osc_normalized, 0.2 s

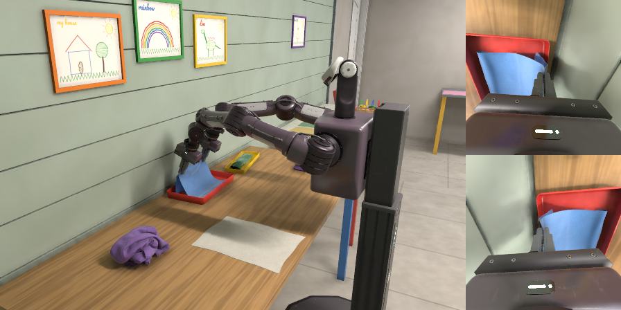R 751 -86 895, 37 4 -93, -92 -11 -38, 2. L 730 107 896, 37 4 -93, 92 11 38, 2. Base. Camera -292 1354 1486, 49 -81 -31, -86 -52 0

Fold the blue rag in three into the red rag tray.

[0.031, 0.003, 0.046, -0.001, -0.020, 0.000, 0.93, 0.026, -0.001, 0.049, -0.003, -0.022, 0.000, 0.93, 0.000, 0.000, 0.000]
